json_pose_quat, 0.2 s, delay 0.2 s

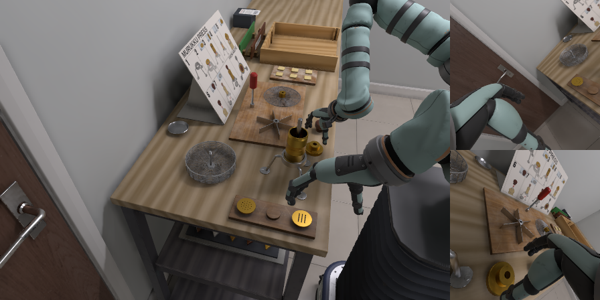R 386 -220 75, 0 0 -100, 65 -76 0, 75, tips 13 -4 105, 18 83 105, 4 83 105. L 381 260 319, 0 0 -100, -100 0 0, 81, tips 13 10 103, 18 -89 104, 3 -90 105. Base. Camera 440 589 709, 22 -70 -68, -96 -28 -2
{"right": {"position": [0.386, -0.220, 0.075], "rotation": [0.000, 0.939, 0.344, -0.001], "gripper": 0.075, "thumb": [0.013, -0.004, 0.105], "index": [0.018, 0.083, 0.105], "middle": [0.004, 0.083, 0.105]}, "left": {"position": [0.381, 0.260, 0.319], "rotation": [0.000, 0.707, -0.707, 0.001], "gripper": 0.081, "thumb": [0.013, 0.010, 0.103], "index": [0.018, -0.089, 0.104], "middle": [0.003, -0.090, 0.105]}, "base": [0.000, 0.000, 0.000]}

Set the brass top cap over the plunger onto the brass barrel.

{"right": {"position": [0.386, -0.219, 0.063], "index": [0.018, 0.083, 0.106]}}
